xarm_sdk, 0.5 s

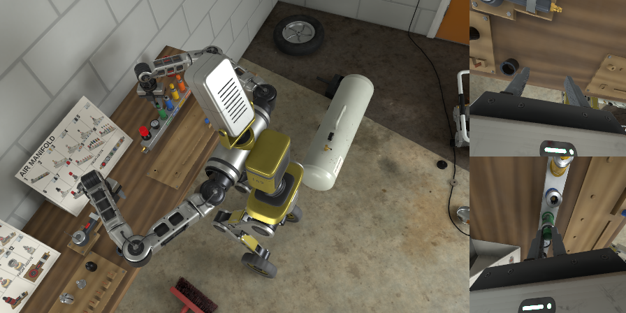R 529 -107 936, 1 0 -100, -91 -40 -1, 16. L 398 375 957, 0 0 -100, 0 -100 0, 70. Base. Camera -395 591 2234, 32 -40 -86, -88 -46 -12
right.set_servo_cartesian([529.4, -107.0, 936.1, -179.4, -0.2, -66.2])
right.set_gripper_position(125)
left.set_servo_cartesian([398.4, 375.0, 957.2, -180.0, -0.1, 0.0])
left.set_gripper_position(538)
base.move(0.0, 0.0, 0.0)

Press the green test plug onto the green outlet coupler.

right.set_servo_cartesian([529.5, -107.0, 939.0, -179.7, -0.1, -66.1])
right.set_gripper_position(3)
left.set_servo_cartesian([399.1, 374.9, 957.5, -179.9, -0.1, 0.0])
base.move(0.1, 0.0, 0.0)
